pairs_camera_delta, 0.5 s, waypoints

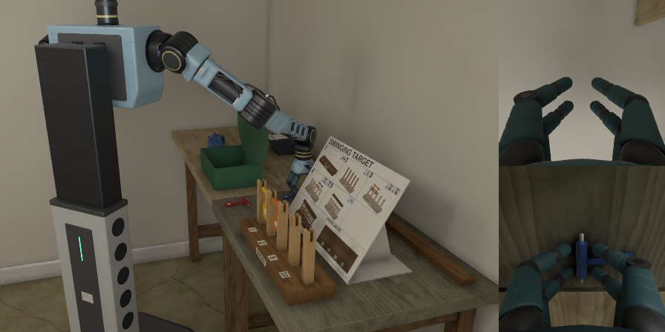R 193 98 1691, 0 94 33, -95 10 -29, 26, tips 19 -21 131, 19 21 131, -19 21 131, -19 -21 131. L -538 -510 2007, -11 2 99, 7 100 -1, 23, tips 18 20 131, 19 -20 131, -19 -20 131, -19 20 131. Base. Camera 669, 0 -94 -33

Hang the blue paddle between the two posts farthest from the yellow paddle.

R: position x=+0 y=+1 z=+1 grip=-12 thumb thumb_x=+0 thumb_y=+8 thumb_z=+0 index index_x=+0 index_y=-6 index_z=+0 middle middle_x=+0 middle_y=-6 middle_z=+0 ring ring_x=+0 ring_y=+6 ring_z=+0 | L: position x=+0 y=+0 z=+0 grip=+1 index index_x=+0 index_y=+0 index_z=+0 middle middle_x=+0 middle_y=+0 middle_z=+0 ring ring_x=+0 ring_y=+0 ring_z=+0 | base forward=+0 left=+0 turn_left=+0.0
